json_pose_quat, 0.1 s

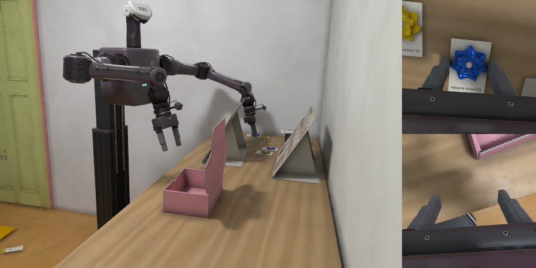R 424 -276 151, 31 -3 -95, -9 -100 0, 85. L 536 548 45, 25 6 -97, 22 -97 0, 57. Base. Camera 1070 -1409 503, -40 89 -23, 91 42 2
{"right": {"position": [0.424, -0.276, 0.151], "rotation": [0.007, 0.987, -0.045, 0.157], "gripper": 0.085}, "left": {"position": [0.536, 0.548, 0.045], "rotation": [0.014, -0.985, -0.112, -0.130], "gripper": 0.057}, "base": [0.000, 0.000, 0.000]}

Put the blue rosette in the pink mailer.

{"left": {"position": [0.534, 0.547, 0.094], "gripper": 0.055}}
